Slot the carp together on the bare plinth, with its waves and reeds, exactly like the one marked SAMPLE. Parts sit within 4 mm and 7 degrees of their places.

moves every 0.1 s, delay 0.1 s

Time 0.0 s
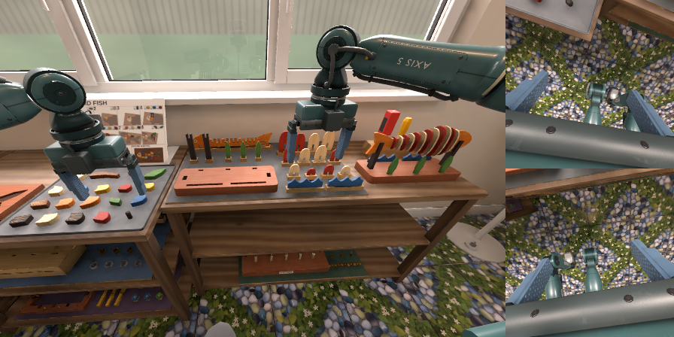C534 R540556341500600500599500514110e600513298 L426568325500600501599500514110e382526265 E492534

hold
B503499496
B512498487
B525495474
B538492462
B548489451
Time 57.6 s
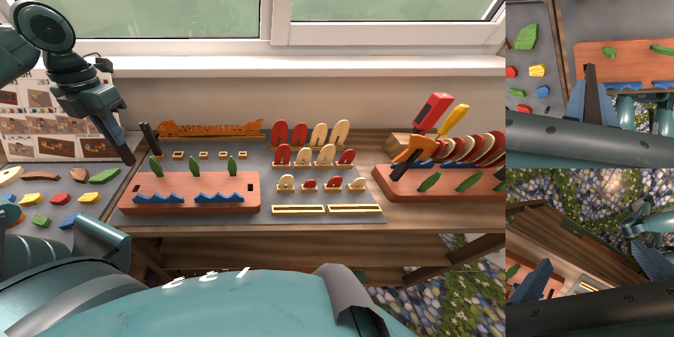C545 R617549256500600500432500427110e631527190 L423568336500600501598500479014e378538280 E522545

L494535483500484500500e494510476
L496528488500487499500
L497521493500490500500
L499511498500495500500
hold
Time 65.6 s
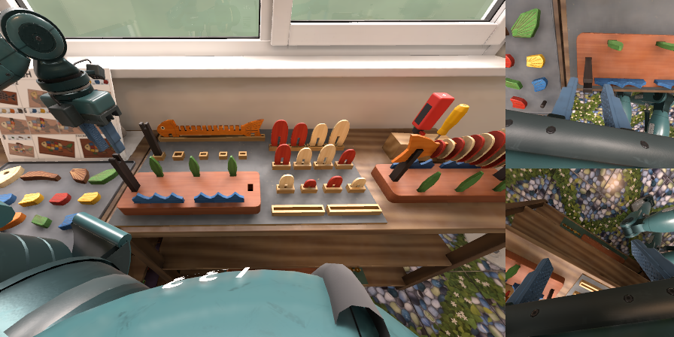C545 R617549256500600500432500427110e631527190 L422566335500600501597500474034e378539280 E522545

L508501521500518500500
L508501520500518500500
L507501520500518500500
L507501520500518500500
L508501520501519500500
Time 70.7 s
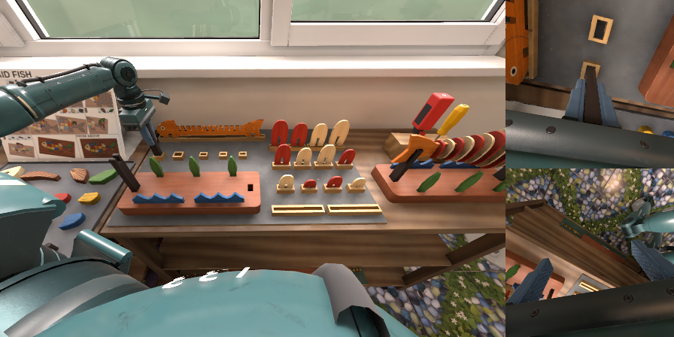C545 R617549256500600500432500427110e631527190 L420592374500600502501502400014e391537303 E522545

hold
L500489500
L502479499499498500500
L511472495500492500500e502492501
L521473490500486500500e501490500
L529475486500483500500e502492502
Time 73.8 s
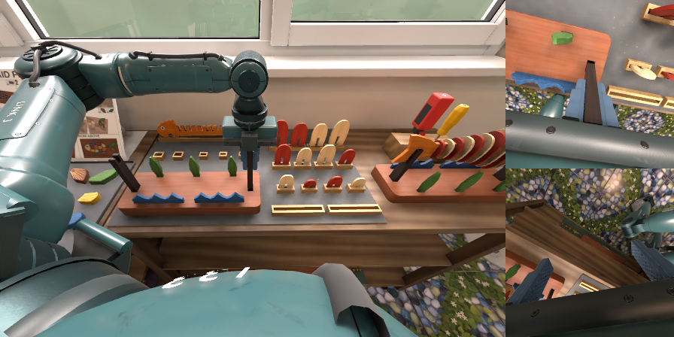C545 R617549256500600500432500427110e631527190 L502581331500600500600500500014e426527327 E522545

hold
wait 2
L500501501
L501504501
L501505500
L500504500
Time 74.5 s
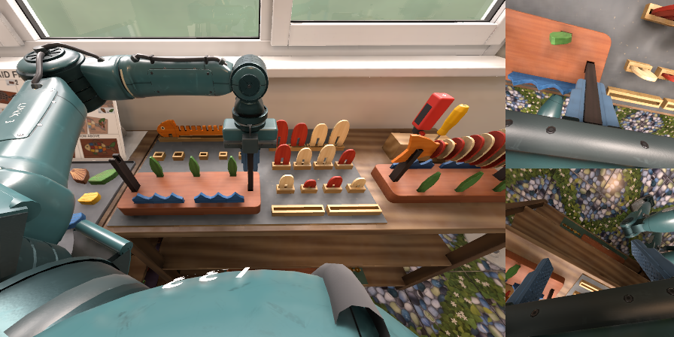C545 R617549256500600500432500427110e631527190 L502582331500600500600500500014e427528328 E522545

L498502500
L497501500
L497501500
L497500500
hold
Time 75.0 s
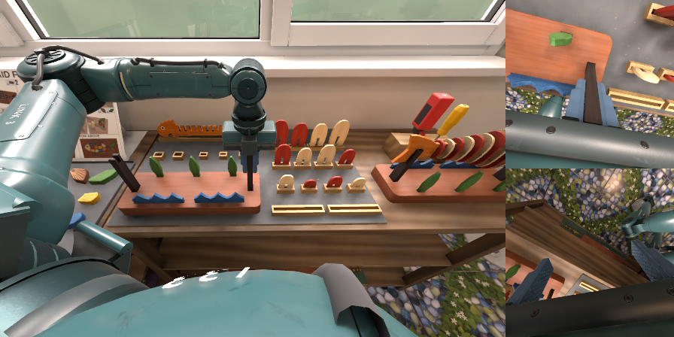C545 R617549256500600500432500427110e631527190 L501583331501600500600499500014e425528327 E522545

hold
L499501500
L500502500
L501502501e505496501
hold
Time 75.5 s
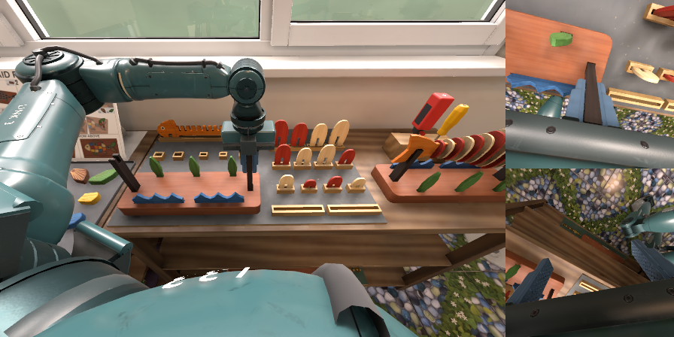C545 R617549256500600500432500427110e631527190 L501583331501600500600499500014e426528327 E522545

L500501501
L500502500
hold
L500501499
hold
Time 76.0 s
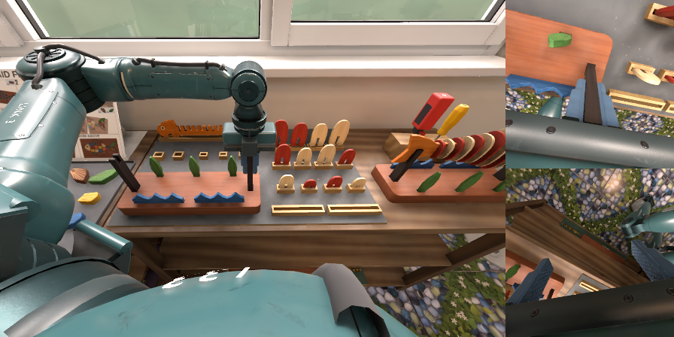C545 R617549256500600500432500427110e631527190 L502584331500600500600500500014e426528327 E522545

hold
L500504500
L500509500
L500512500501500501500
L500511500
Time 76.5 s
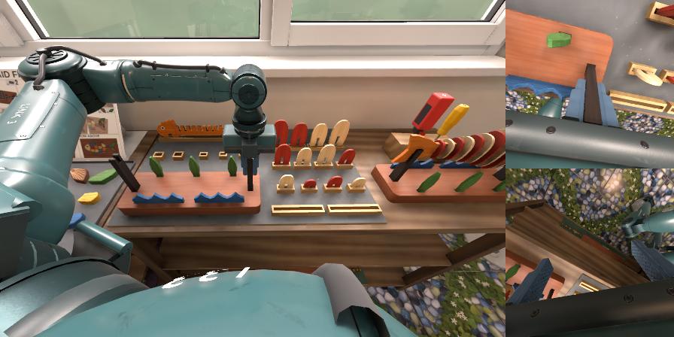C545 R617549256500600500432500427110e631527190 L502586331500600500600500500014e426529328 E522545

L500507500
hold
hold
L500501500500500500510
hold
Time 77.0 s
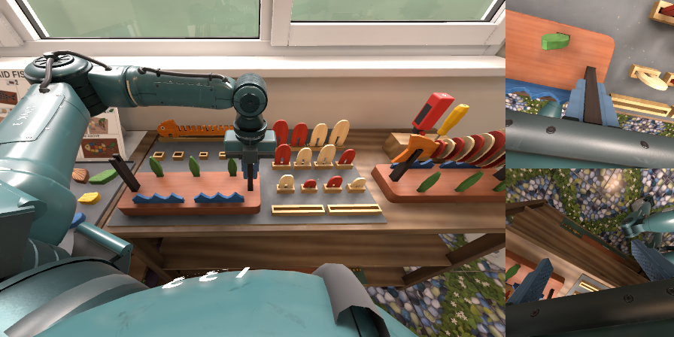C545 R617549256500600500432500427110e631527190 L502589331499600501600501500014e427530328 E522545

hold
hold
L500493500
L500482500
L500473501
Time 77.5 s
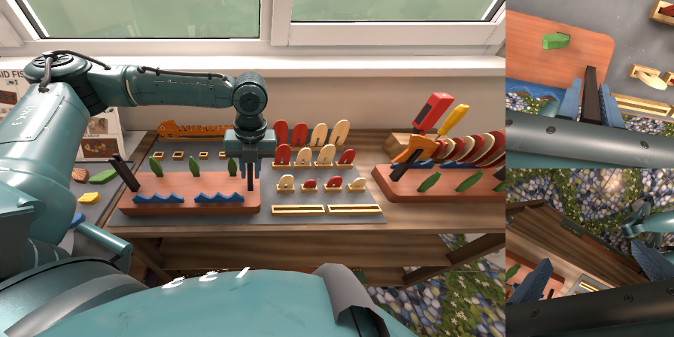C545 R617549256500600500432500427110e631527190 L502586331500600501600500500024e427528328 E522545

L500472500
L500471500
L500471500
L500472502500503500504
L499475504500508500500e499487497
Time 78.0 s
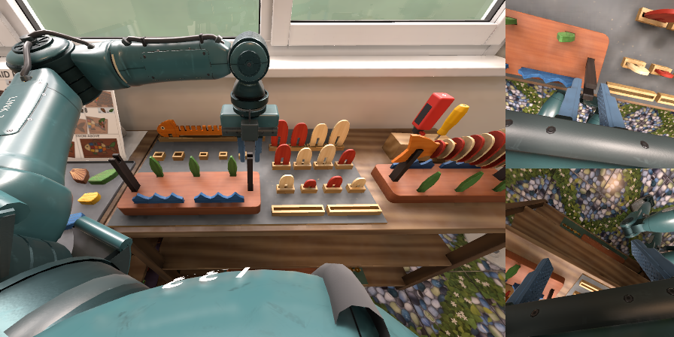C545 R617549256500600500432500427110e631527190 L502571332500600501600500499028e427523327 E522545

L494482511500513500500
L488491522500515500500
L485499527500516500500
L486502524500515500500
L487503523500515500500
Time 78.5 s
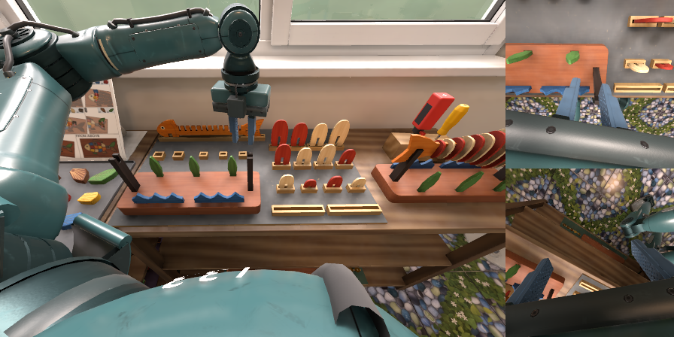C545 R617549256500600500432500427110e631527190 L496566341500600501596500473028e423522325 E522545

L485507526500516501500
L483511530500517501500
L482513531500519500500
L483512532500520500500
L482513532500520500500
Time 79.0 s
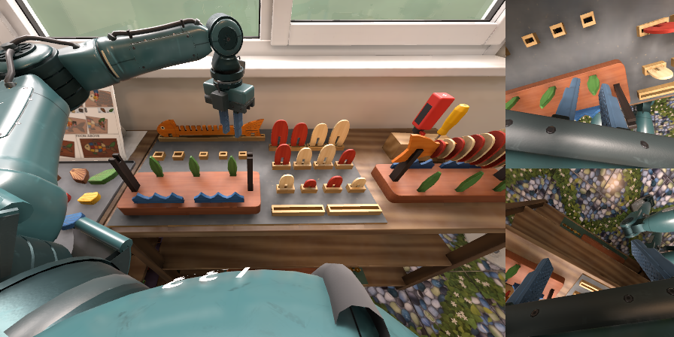C545 R617549256500600500432500427110e631527190 L488571357500600500583500444028e420527325 E522545

L482513532501519500500
L482513531501519500500e499503500
L483512531501520500500
L483512532500520500500
L482513532500520500500
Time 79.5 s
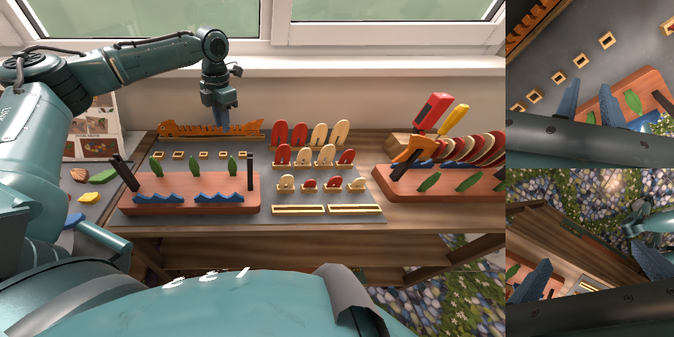C545 R617549256500600500432500427110e631527190 L479577373500600501559500419028e421529326 E522545

L482513532500520500500
L482512531501520500500
L483512531501520501500
L482513532501520501500
L483513532500519500500
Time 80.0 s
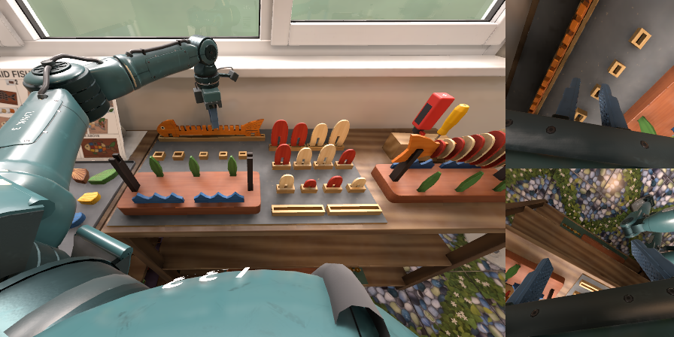C545 R617549256500600500432500427110e631527190 L470584390500600501526501404028e427533328 E522545

L484513530500519500500
L486513526501518500500
L490510519501514500500
L495505509
hold
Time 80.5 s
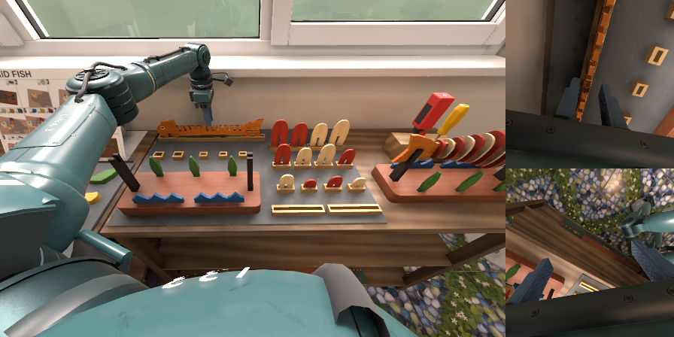C545 R617549256500600500432500427110e631527190 L464589401500600500501500400028e436536331 E522545

hold
L501509500
L501518501501501501500
L501522500
L501519500500500500490
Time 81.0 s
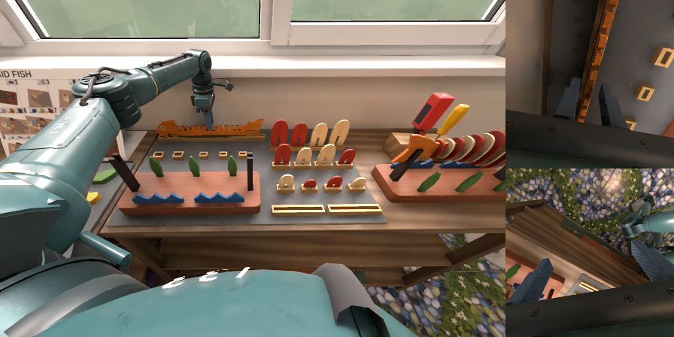C545 R617549256500600500432500427110e631527190 L464595402499600502500502400028e436539331 E522545

L500517500
L500515500e501504499
L500510500e500501499
hold
L500501500
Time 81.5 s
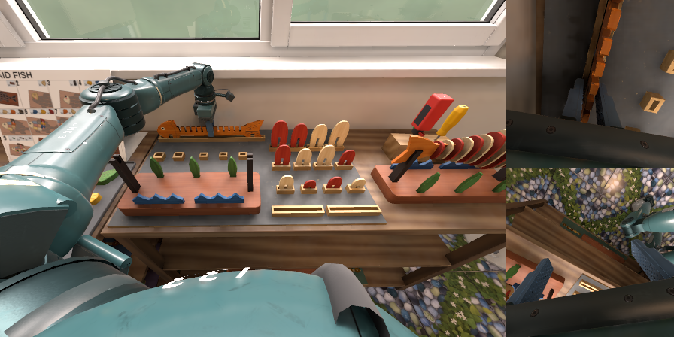C545 R617549256500600500432500427110e631527190 L464602402500600501500501400018e437541331 E522545

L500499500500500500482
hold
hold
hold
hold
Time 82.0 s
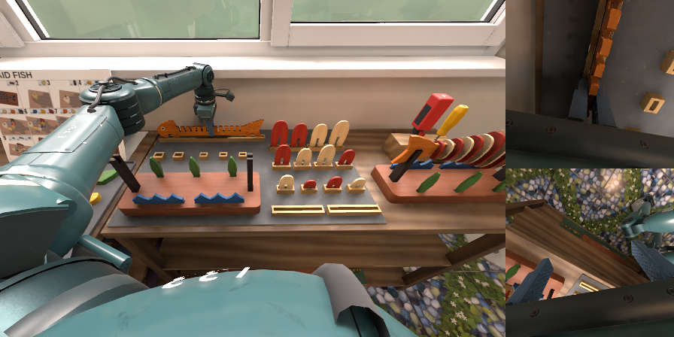C545 R617549256500600500432500427110e631527190 L464602402500600501500501400008e437541331 E522545

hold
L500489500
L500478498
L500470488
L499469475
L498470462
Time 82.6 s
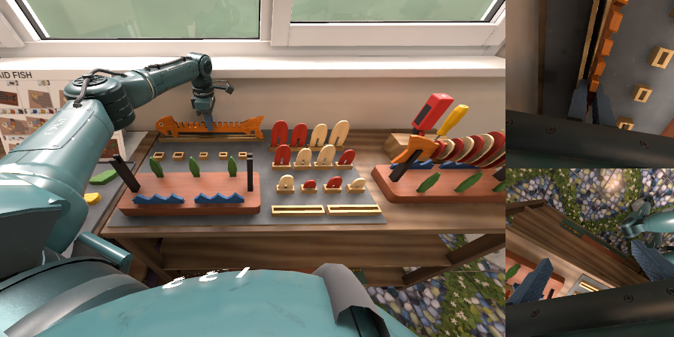C545 R617549256500600500432500427110e631527190 L464591396500600502500502400009e429537329 E522545

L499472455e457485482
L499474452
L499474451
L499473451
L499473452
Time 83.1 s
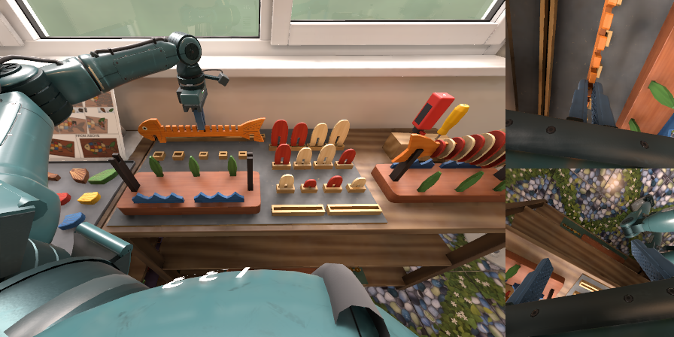C545 R617549256500600500432500427110e631527190 L463577372500600502500502400007e409531319 E522545

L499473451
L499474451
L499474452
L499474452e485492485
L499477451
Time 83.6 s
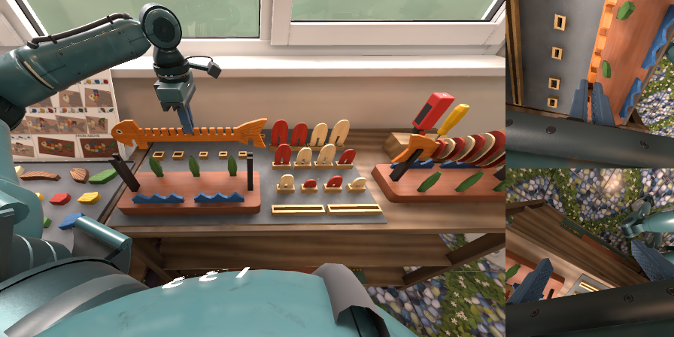C545 R617549256500600500432500427110e631527190 L462564347500600502500502400007e398528311 E522545

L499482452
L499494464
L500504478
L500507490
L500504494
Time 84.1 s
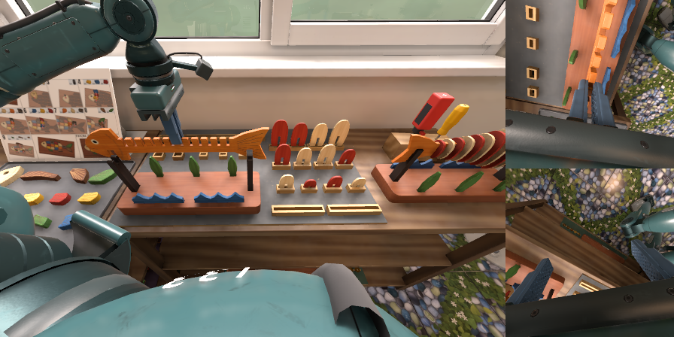C545 R617549256500600500432500427110e631527190 L461561332500600504500504400007e394528306 E522545

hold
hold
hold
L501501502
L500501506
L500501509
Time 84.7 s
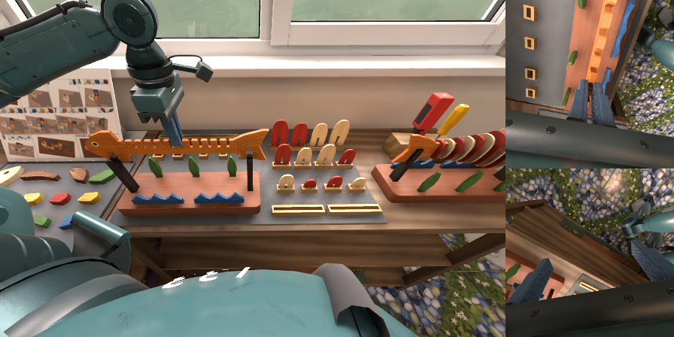C545 R617549256500600500432500427110e631527190 L461561333500600502500502400007e394528306 E522545

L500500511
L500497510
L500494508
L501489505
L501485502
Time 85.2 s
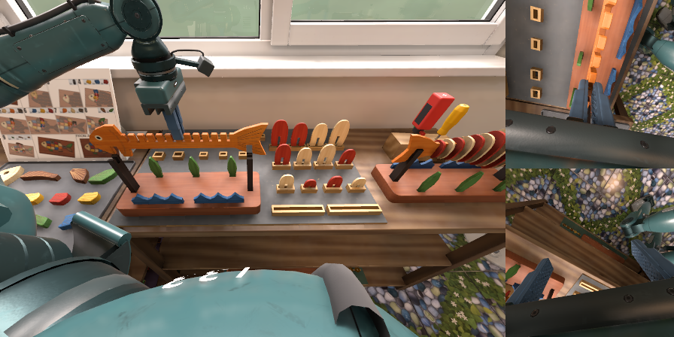C545 R617549256500600500432500427110e631527190 L461559337500600501500501400007e396528308 E522545

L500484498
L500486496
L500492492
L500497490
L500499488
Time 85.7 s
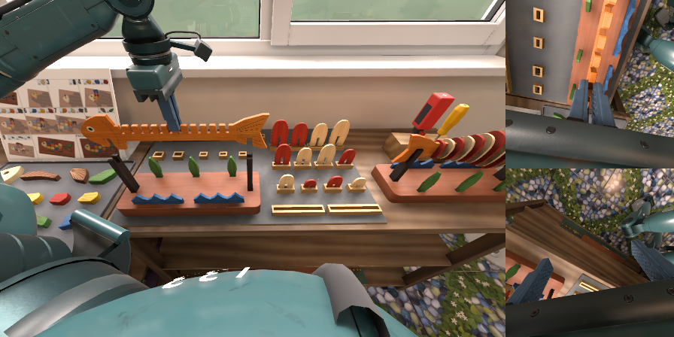C545 R617549256500600500432500427110e631527190 L461554334499600501500501400007e396526308 E522545

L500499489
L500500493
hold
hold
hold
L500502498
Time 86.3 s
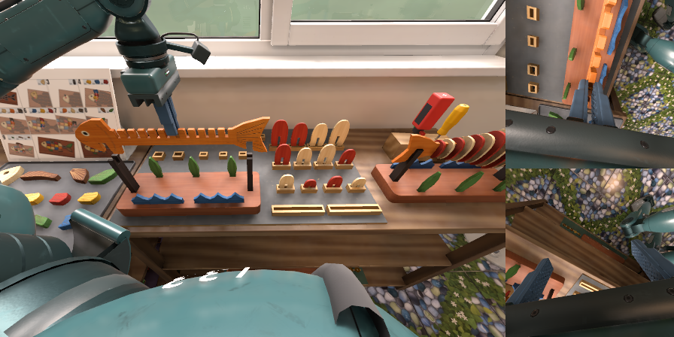C545 R617549256500600500432500427110e631527190 L461554331500600501500501400007e395526307 E522545

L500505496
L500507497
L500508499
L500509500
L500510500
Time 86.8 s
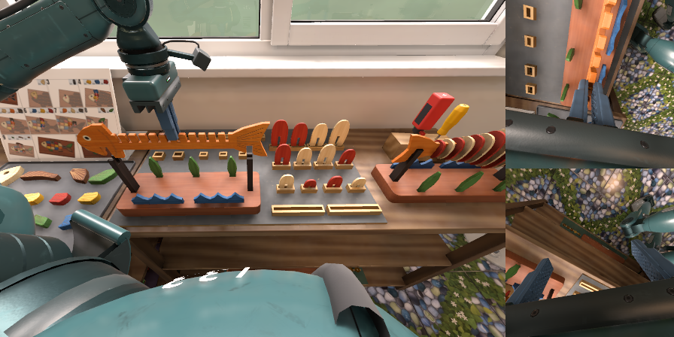C545 R617549256500600500432500427110e631527190 L461557330500600501500501400007e394528306 E522545

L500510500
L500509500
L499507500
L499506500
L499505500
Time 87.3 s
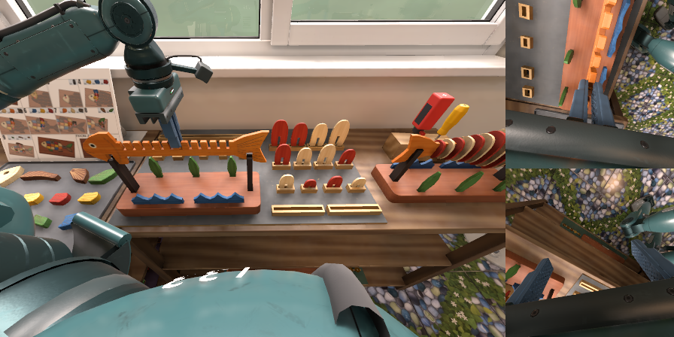C545 R617549256500600500432500427110e631527190 L461561330500600501500501400007e393529306 E522545

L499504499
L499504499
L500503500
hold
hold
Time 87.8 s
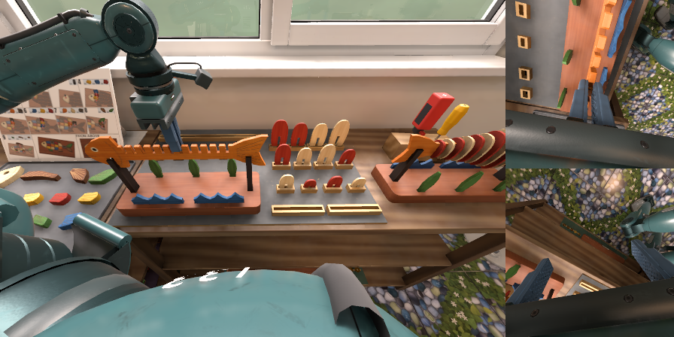C545 R617549256500600500432500427110e631527190 L461564330500600501500501400007e393530305 E522545

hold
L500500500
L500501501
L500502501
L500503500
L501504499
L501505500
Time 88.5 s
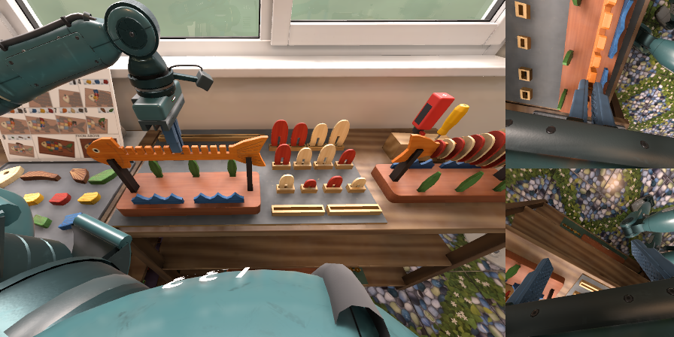C545 R617549256500600500432500427110e631527190 L461565330500600501500501400007e393530305 E522545

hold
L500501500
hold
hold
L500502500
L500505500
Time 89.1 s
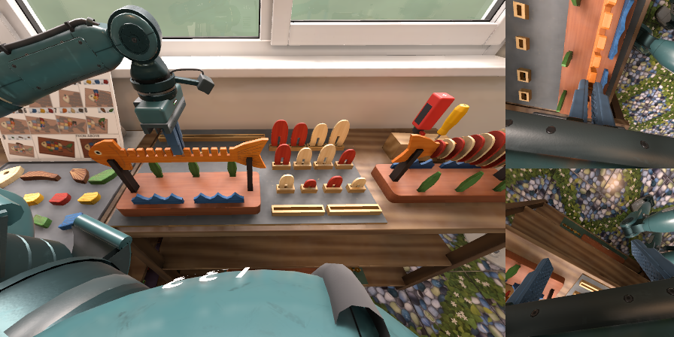C545 R617549256500600500432500427110e631527190 L461566330500600501500501400007e393530305 E522545

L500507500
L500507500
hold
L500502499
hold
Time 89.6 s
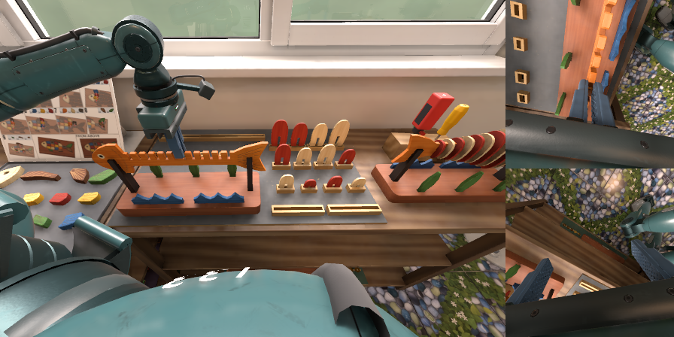C545 R617549256500600500432500427110e631527190 L461569331500600501500501400007e392531305 E522545

hold
L500501500500500500510
hold
hold
hold
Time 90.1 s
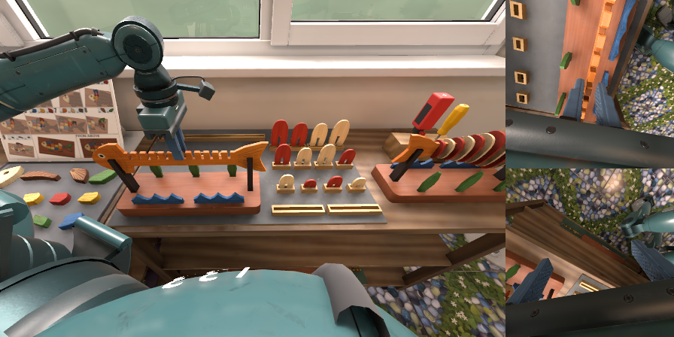C545 R617549256500600500432500427110e631527190 L461569330500600502500502400017e392531305 E522545

L500498500
L500488500e502494501
L500475501e503489502
L500463500
L500456499
L500460499
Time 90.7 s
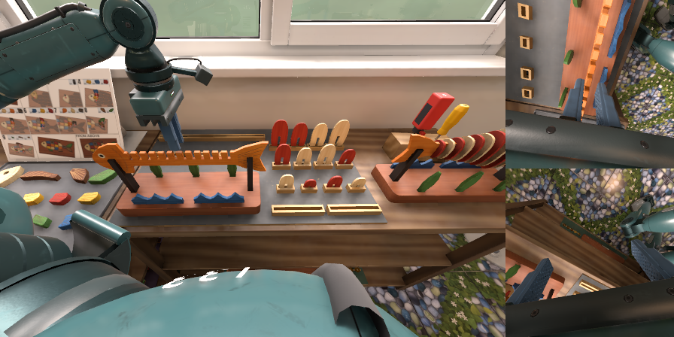C545 R617549256500600500432500427110e631527190 L461557330500600502500502400017e394526306 E522545

L500471500
L500484500
hold
hold
hold
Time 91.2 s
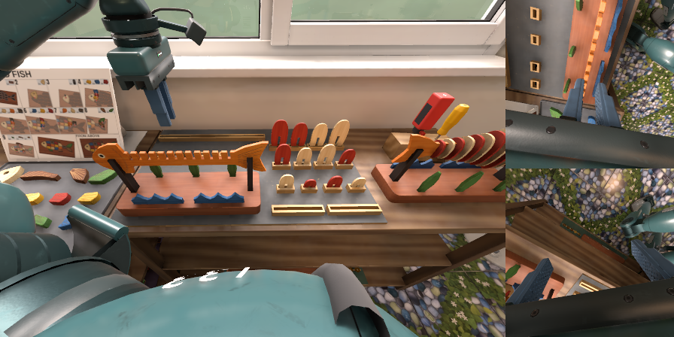C545 R617549256500600500432500427110e631527190 L461547330500600502500502400017e396524308 E522545

hold
hold
L500501500
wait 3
B499500503
B500501511
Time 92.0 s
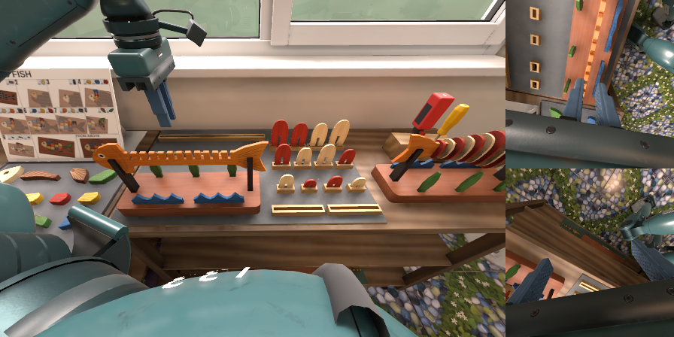C545 R617549256500600500432500427110e631527190 L461547330500600502500502400017e396524308 E522545

B500502523
B501503535
B501504546
B501506556
B501507565
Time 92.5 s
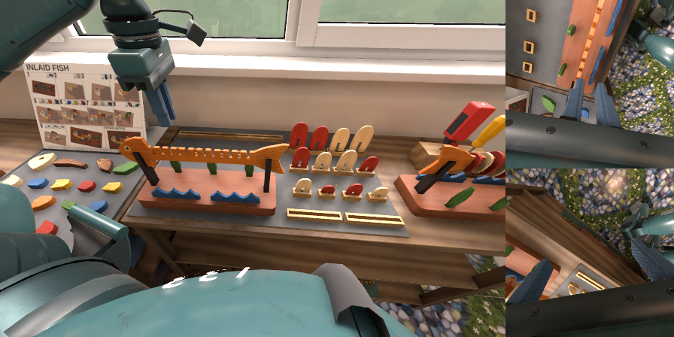C545 R617549256500600500432500427110e631527190 L461547330500600502500502400017e396524308 E522545

B502507572
B502507577
B501507579
B501507582
L500500500 B501507581
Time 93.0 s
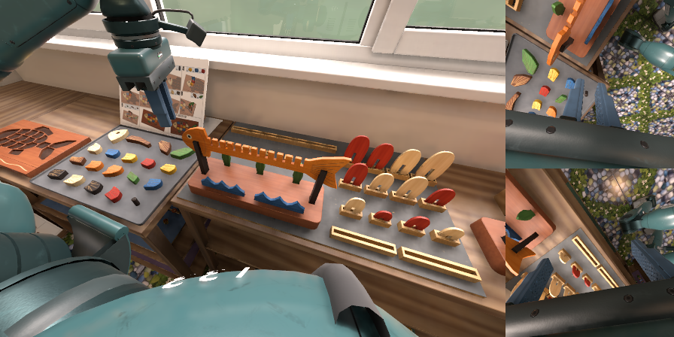C545 R617549256500600500432500427110e631527190 L461547330500600502500502400017e396524308 E522545

B502507577
B502507572
B501506567
B501506559
B501505548
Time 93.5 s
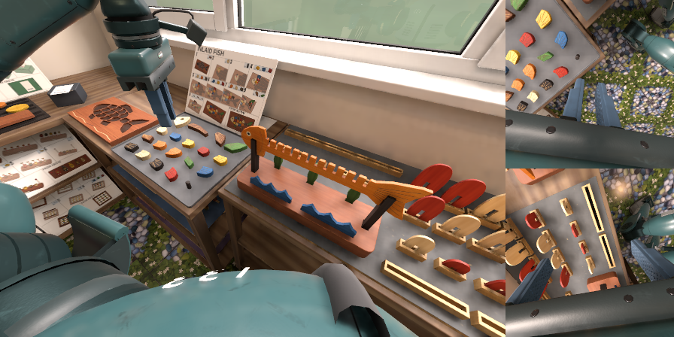C545 R617549256500600500432500427110e631527190 L461547330500600502500502400017e396524308 E522545

B501503537
B500502526
B500501513
hold
hold
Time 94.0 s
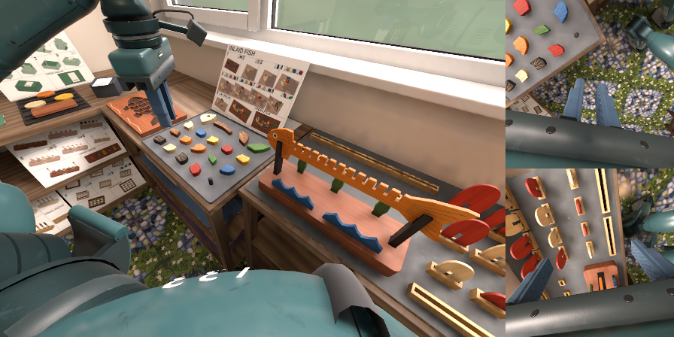C545 R617549256500600500432500427110e631527190 L461547330500600502500502400017e396524308 E522545

hold
hold
hold
E491500
E466500
E432500
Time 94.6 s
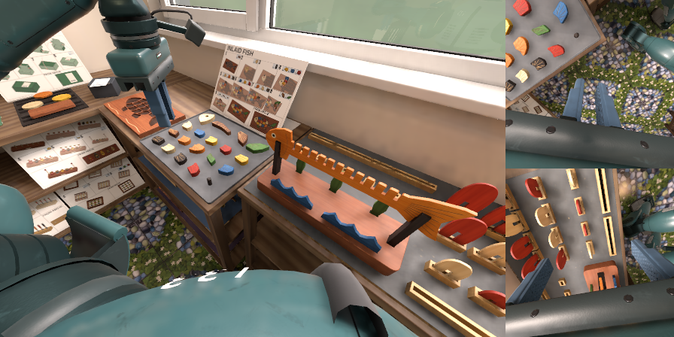C545 R616549260500600500434500424110e632527195 L457547329500600502504502400017e394524304 E520545

E399500
E377500
E371500
E382500
E410500
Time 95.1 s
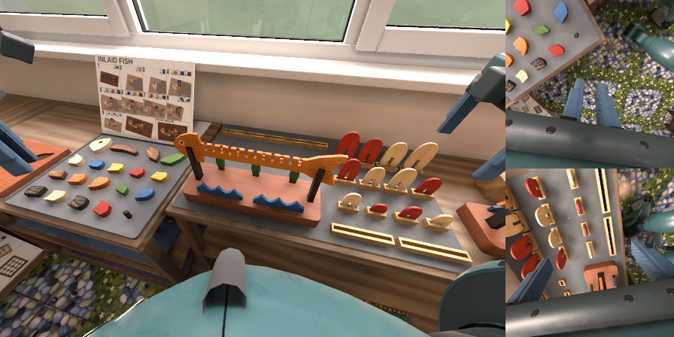C545 R579549318500600500487500401110e629527272 L409547287499600501558502419017e370524231 E487545

hold
hold
hold
hold
hold
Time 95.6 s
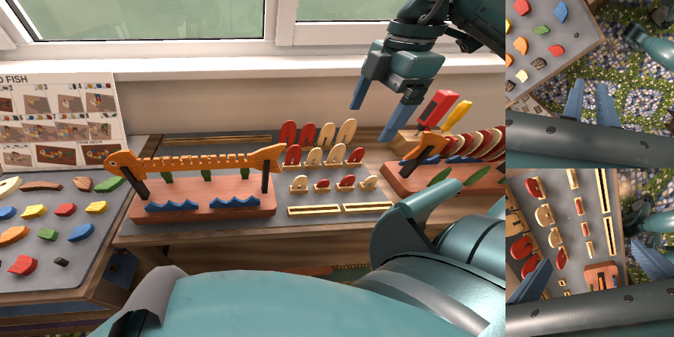C545 R561549330500600500506500400110e618527295 L400547269499600501572502431017e371524207 E476545

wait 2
R499520502500500500460
R498540505500500500460
R498550506500500500460
R498550506500500500460
R498549505500500500460
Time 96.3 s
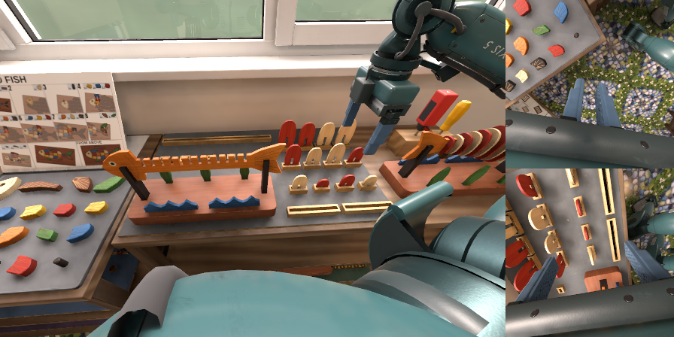C545 R561564332500600500506500400084e620533293 L400547269499600501572502431017e371524207 E476545

R498549505500500500460
R497548505500500501460
R497546505500499501464
R498538504
R499527503
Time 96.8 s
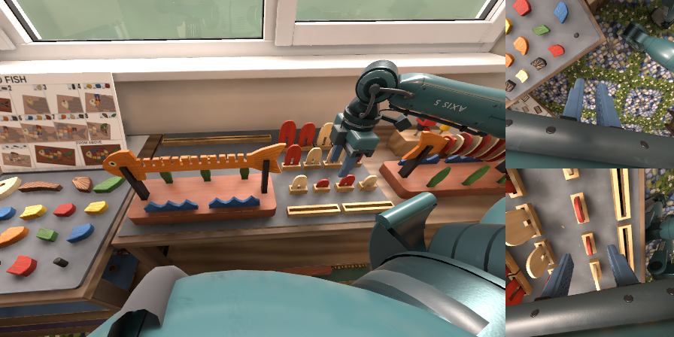C545 R559590335500600499506499400039e621536292 L400547269499600501572502431017e371524207 E476545

R499514502
R500505500
R500500500
hold
R500501500
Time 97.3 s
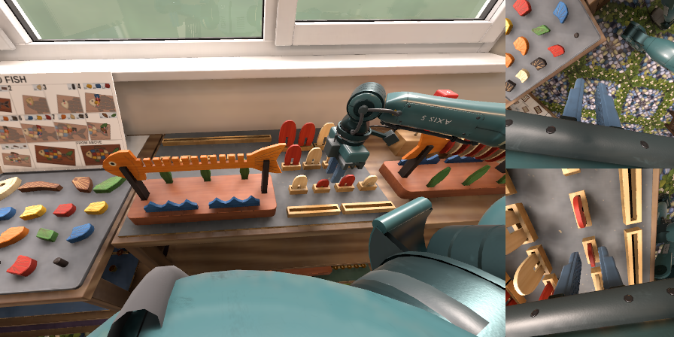C545 R559595335499600499506499400026e621537293 L400547269499600501572502431017e371524207 E476545

R500510500
R500520500500501500495
R500523500
R500519499500500500495
R500511500
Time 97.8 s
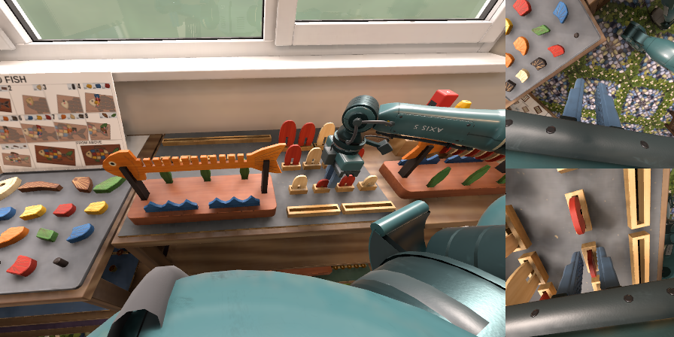C545 R559603335500600499505499400016e620537293 L400547269499600501572502431017e371524207 E476545

hold
hold
R500500500500500500495
hold
R500500500500500500497
